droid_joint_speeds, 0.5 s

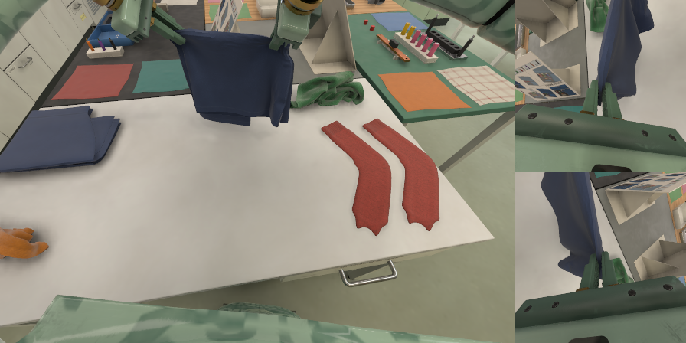R joints 111 15 -88 78 -127 79 -47, 643 10 1119, 56 28 -78, 82 -3 57, 7. L joints 92 46 -62 80 117 -82 -49, 654 228 1117, 46 -52 -72, -82 5 -57, 9. Torso joints 299. Base. Head 5 55. Camera 154 7 1323, 57 5 -82, 9 -100 0

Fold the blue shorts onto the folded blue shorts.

[0.00, 0.00, 0.00, 0.00, 0.00, 0.00, 0.00, 0.96, 0.00, 0.00, 0.00, 0.00, 0.00, 0.00, 0.00, 0.95, 0.000, 0.000, 0.000, 0.000, 0.00, 0.00]
